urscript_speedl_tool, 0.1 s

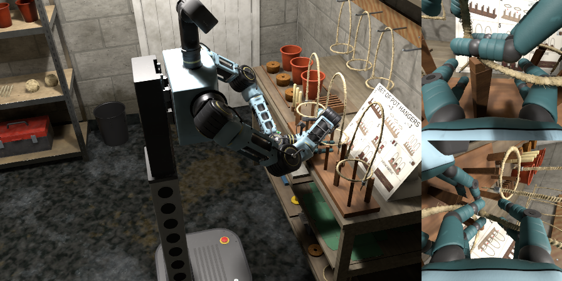R 402 1027 1504, 13 59 79, 9 -80 59, 20, tips 18 -19 131, 19 18 131, -19 18 131, -19 -18 131. L 411 1096 1466, 99 8 10, 10 -10 -99, 98, tips 19 52 131, 19 -63 129, -19 -52 131, -19 52 131. Base. Camera 1931, -4 59 81, 100 7 0

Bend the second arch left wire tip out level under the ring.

speedl(in_tool([0.000, 0.000, 0.000, 0.00, 0.00, 0.00]), a=5) # right
rq_move(185) # right
set_thumb([0.000, 0.000, 0.000]) # right
set_index([0.000, 0.000, 0.000]) # right
set_middle([0.000, 0.000, 0.000]) # right
set_ring([0.000, 0.000, 0.000]) # right
speedl(in_tool([0.000, 0.000, 0.000, 0.00, 0.00, 0.00]), a=5) # left
rq_move(54) # left
set_thumb([0.000, 0.000, 0.000]) # left
set_index([0.000, 0.018, 0.000]) # left
set_middle([0.000, 0.000, 0.000]) # left
set_ring([0.000, 0.000, 0.000]) # left
set_base([0.000, 0.000, 0.00])
